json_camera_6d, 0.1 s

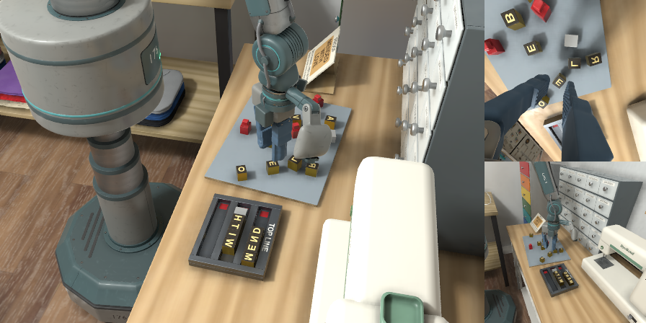R 73 -18 1088, 3 71 70, 57 56 -60, 28. Camera 1581, -2 -71 -70
{"arm": {"position": [0.073, -0.018, 1.088], "rotation": [0.819, -0.417, 0.393, 0.573, 0.562, -0.597], "gripper": 0.028}}

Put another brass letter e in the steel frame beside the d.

{"arm": {"position": [0.075, -0.018, 1.088], "rotation": [0.493, -0.620, 0.610, 0.870, 0.330, -0.367], "gripper": 0.028}}
